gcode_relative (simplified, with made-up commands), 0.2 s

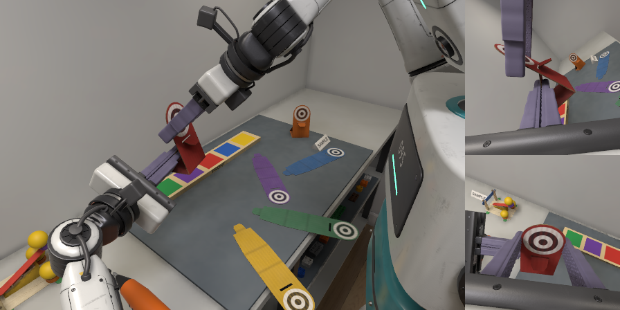R 520 -42 1156, 71 0 -71, 0 -100 -1, 67. L 522 -34 1101, 0 -100 0, -84 0 -55, 0. Base. Camera 231 391 1412, 32 -78 -53, -93 -37 -1

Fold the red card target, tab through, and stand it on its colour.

T1 G91 G1 X-0.3 Y-0.9 Z0.3 A0.0 B0.0 C0.0 S60.8
T2 G91 G1 X0.1 Y-0.3 Z0.0 A0.0 B0.0 C0.0 S0.5
M100 (base) 0.0 0.0 -6.1
